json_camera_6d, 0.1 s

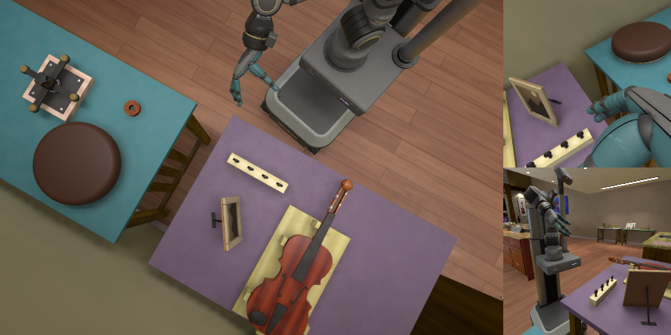R 13 -179 792, 43 73 53, -90 28 34, 81, tips 13 -10 103, 18 89 104, 3 90 105. Base. Camera 1108, 0 -8 -100
{"arm": {"position": [0.013, -0.179, 0.792], "rotation": [-0.100, 0.626, -0.773, -0.897, 0.279, 0.342], "gripper": 0.081, "thumb": [0.013, -0.010, 0.103], "index": [0.018, 0.089, 0.104], "middle": [0.003, 0.090, 0.105]}, "base": [0.000, 0.000, 0.000]}

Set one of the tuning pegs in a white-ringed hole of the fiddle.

{"arm": {"position": [0.013, -0.179, 0.792], "rotation": [-0.101, 0.626, -0.773, -0.897, 0.279, 0.343], "gripper": 0.081, "thumb": [0.013, -0.010, 0.103], "index": [0.018, 0.089, 0.104], "middle": [0.003, 0.090, 0.105]}, "base": [-0.018, 0.055, -0.001]}
